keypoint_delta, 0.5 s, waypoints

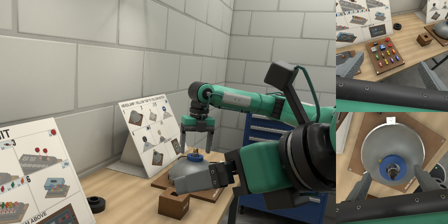R 124 320 1024, 0 100 0, 97 0 24, 86. L 81 158 380, -52 51 69, 82 6 58, 110. Base. Camera 446, 1 18 98, 100 -8 0

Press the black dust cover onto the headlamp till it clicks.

R434467446486475429431517521 L500500499500500501500500501 B500500500
